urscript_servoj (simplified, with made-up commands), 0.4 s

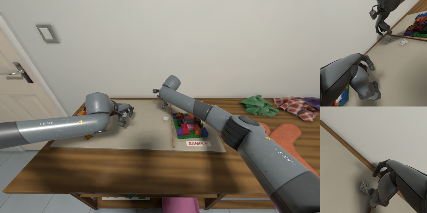R joints 74 22 -64 59 46 -61 49, 768 4 60, 4 1 -100, 99 14 5, 22, tips 17 20 108, 26 73 109, 6 44 75, -13 40 66. L joints 63 89 -72 134 48 -54 70, 551 199 90, 7 -1 -100, -99 14 -8, 20, tips 17 -21 107, 26 -72 108, 6 -44 75, -13 -40 67. Torso joints 537. Base. Head 3 38. Camera 136 5 505, 79 4 -61, 5 -100 0
right: servoj([1.3002, 0.3762, -1.1107, 1.0289, 0.8037, -1.0581, 0.8589])
right: rq_move(197)
right: set_thumb([0.017, 0.020, 0.108])
right: set_index([0.026, 0.073, 0.109])
right: set_middle([0.006, 0.044, 0.075])
right: set_ring([-0.013, 0.040, 0.066])
left: servoj([1.1008, 1.5455, -1.2549, 2.3321, 0.8295, -0.9453, 1.2140])
left: rq_move(202)
left: set_thumb([0.017, -0.021, 0.107])
left: set_index([0.026, -0.072, 0.108])
left: set_middle([0.006, -0.044, 0.075])
left: set_ring([-0.013, -0.040, 0.067])
set_torso([0.537])
set_base([0.000, 0.000, 0.0000])
set_head([0.0496, 0.6560])

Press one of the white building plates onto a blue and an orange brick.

right: servoj([1.2844, 0.3460, -1.1246, 0.9975, 0.7750, -1.0224, 0.8785])
right: rq_move(198)
right: set_middle([0.006, 0.044, 0.074])
right: set_ring([-0.013, 0.040, 0.067])
left: servoj([1.0402, 1.8695, -1.2482, 2.3385, 1.1624, -0.6465, 0.7649])
left: rq_move(198)
left: set_thumb([0.018, -0.020, 0.108])
left: set_index([0.026, -0.073, 0.108])
left: set_middle([0.006, -0.043, 0.075])
left: set_ring([-0.013, -0.040, 0.066])
set_base([0.000, 0.000, -0.0004])
